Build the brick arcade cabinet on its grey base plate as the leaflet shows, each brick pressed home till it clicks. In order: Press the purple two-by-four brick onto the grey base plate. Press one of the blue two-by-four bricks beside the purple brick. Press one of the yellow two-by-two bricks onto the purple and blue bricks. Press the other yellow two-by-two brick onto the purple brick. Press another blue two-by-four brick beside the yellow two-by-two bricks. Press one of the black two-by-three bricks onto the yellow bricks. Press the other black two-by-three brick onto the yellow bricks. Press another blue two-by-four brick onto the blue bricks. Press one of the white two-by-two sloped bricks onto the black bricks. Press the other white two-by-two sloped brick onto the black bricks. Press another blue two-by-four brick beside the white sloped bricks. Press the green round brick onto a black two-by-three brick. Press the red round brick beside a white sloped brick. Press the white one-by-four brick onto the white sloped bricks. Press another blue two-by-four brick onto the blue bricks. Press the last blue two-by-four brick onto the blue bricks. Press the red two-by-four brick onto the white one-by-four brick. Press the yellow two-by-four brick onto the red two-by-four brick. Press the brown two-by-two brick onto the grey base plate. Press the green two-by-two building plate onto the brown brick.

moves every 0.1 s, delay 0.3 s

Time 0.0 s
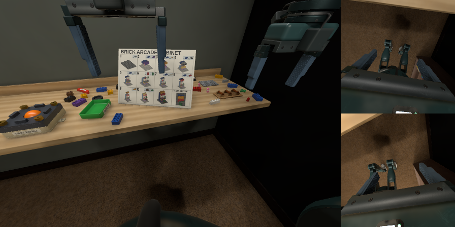C537 R565531325500600500599500514110e610489264 L480518308499600500599501515110e420479266

hold
R500498500 L500498500
R500493500e500493500 L500493500e500493500
R500486500e500486500 L500486500e500486500
R500480500e500480500 L500480500e500480500
R500476500e499478500 L500476500e501479500
R500474500e499477500 L500474500e502478500
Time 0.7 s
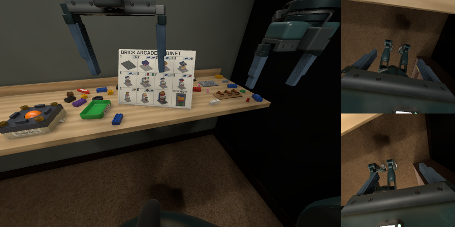C537 R565530325500600500599500515110e609490264 L480518308499600500599501515110e420480265

R500476500e499478500 L500476500e501478500
R500479500e500479500 L500479500e500479500
R500480500e500479500 L500480500e500479500
R500479500e500479500 L500479500e500479500
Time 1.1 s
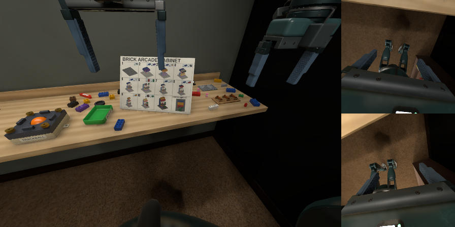C537 R565529325500600500599500515110e609490264 L480516308499600500599501515110e421480265

R500479500e500479500 L500479500e500479500
R500480500e500479500 L500480500e500479500
R500481500e501480500 L500481500e500479500
R500479500e500479500 L500479500e500479500
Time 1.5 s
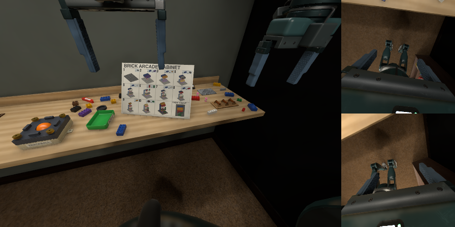C537 R565529325500600500599500515110e609489264 L480516308499600500599501515110e421480265

R500478500e500479500 L500478500e500479500
R500480500e500479500 L500480500e500479500
R500484500e501481500 L500483500e499480501
R500488500e502483501 L500488500e498482501
